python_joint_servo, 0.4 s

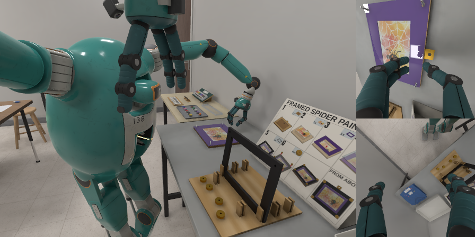R joints 96 81 -47 107 115 -116 -33, 369 -286 1195, 0 0 -100, 0 100 0, 126, tips 0 -75 146, 12 74 147, -12 74 147. L joints 89 78 -123 67 -45 70 26, 384 512 833, -29 -20 -94, 72 60 -35, 27, tips 0 23 146, 12 -21 147, -12 -21 146. Torso joints 482. Base. Camera 529 -545 1264, -39 84 -37, 91 42 -1
right.servo_j([1.672, 1.409, -0.821, 1.868, 2.015, -2.019, -0.578])
right.gripper.move(0.126)
right.move_thumb(0.000, -0.075, 0.146)
right.move_index(0.012, 0.074, 0.147)
right.move_middle(-0.012, 0.074, 0.147)
left.servo_j([1.546, 1.355, -2.149, 1.174, -0.784, 1.214, 0.455])
left.gripper.move(0.027)
left.move_thumb(0.000, 0.023, 0.146)
left.move_index(0.012, -0.021, 0.147)
left.move_middle(-0.012, -0.021, 0.146)
torso.move(0.482)
base.move(0.000, 0.000, 0.000)

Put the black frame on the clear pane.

right.servo_j([1.665, 1.406, -0.825, 1.866, 2.012, -2.015, -0.581])
left.servo_j([1.735, 1.394, -2.105, 1.506, -0.965, 1.155, 0.843])
left.gripper.move(0.028)
left.move_index(0.012, -0.022, 0.147)
left.move_middle(-0.012, -0.022, 0.146)
torso.move(0.484)
